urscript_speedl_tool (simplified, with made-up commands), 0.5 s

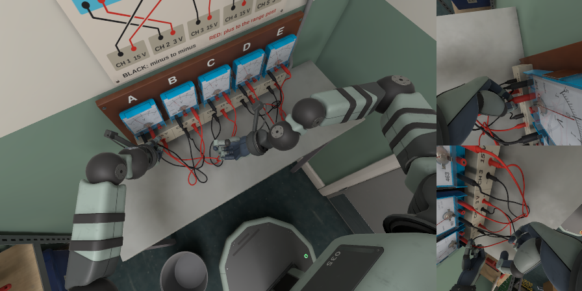R -22 587 233, -100 4 -3, 4 100 6, 11, tips 14 23 90, 14 56 91, 5 36 63, -8 34 56. L -187 625 272, 24 42 87, 29 -89 35, 0, tips 11 -37 104, 14 -42 105, 5 -37 61, -8 -34 54. Base. Camera 762, -1 93 38, 100 1 0

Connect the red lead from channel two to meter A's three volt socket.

right: speedl(in_tool([0.000, 0.000, 0.000, 0.00, 0.00, 0.00]), a=5)
right: rq_move(219)
right: set_thumb([0.000, 0.000, 0.000])
right: set_index([0.000, 0.000, 0.000])
right: set_middle([0.000, 0.000, 0.000])
right: set_ring([0.000, 0.000, 0.000])
left: speedl(in_tool([0.005, 0.002, 0.005, 0.00, 0.00, 0.00]), a=5)
left: rq_move(255)
left: set_thumb([0.002, -0.019, -0.014])
left: set_index([0.005, 0.019, -0.016])
left: set_middle([0.000, 0.000, -0.008])
left: set_ring([0.000, 0.000, -0.006])
set_base([0.000, 0.000, 0.000])
